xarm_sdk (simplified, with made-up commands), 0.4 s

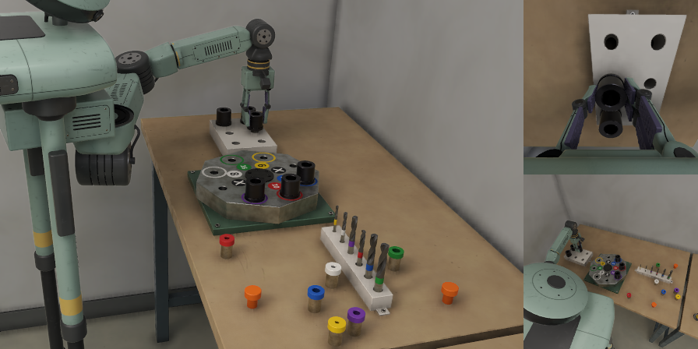R 745 286 86, 0 0 -100, -98 19 0, 43. Base. Camera -100 -1281 787, 44 78 -44, 88 -46 5
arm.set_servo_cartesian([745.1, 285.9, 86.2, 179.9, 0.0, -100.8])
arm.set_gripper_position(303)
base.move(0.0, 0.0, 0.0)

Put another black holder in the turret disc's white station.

arm.set_servo_cartesian([734.3, 274.1, 138.3, 180.0, 0.1, -100.8])
arm.set_gripper_position(236)
